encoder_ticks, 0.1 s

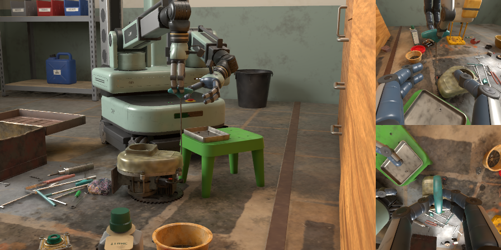R joints 6 100 199 0 -100 32, 658 -232 388, 0 0 -100, 79 -61 0, 10, tips 0 -14 145, 12 13 146, -12 12 147. L joints -14 80 44 67 -48 7, 598 -134 344, 43 -81 -41, -88 -47 -1, 60, tips 0 39 145, 12 -38 147, -12 -38 146. Torso joints 18. Camera 1989 -900 585, -87 45 -21, 46 89 0
2113,3184,199,2047,913,2410,10,0,-14,145,12,13,146,-12,12,147,1894,2954,44,2810,1502,2132,60,0,39,145,12,-38,147,-12,-38,146,18

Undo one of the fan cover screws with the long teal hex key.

2113,3183,199,2047,915,2414,0,0,14,128,12,-10,134,-12,-11,135,1894,2954,44,2811,1502,2131,60,0,39,145,12,-39,146,-12,-38,146,18
